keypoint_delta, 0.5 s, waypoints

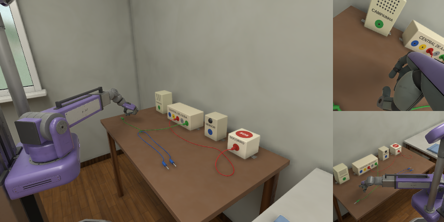R -289 498 1295, -3 99 16, 97 -1 24, 7, tips 18 29 104, 18 66 105, 7 37 86, -9 31 79, -18 32 70. Base. Camera 549, -2 34 94, 100 5 0

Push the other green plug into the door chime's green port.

R433520542494499492480500502t500500500i500500500m500500500r500500499l500500500 B500500500
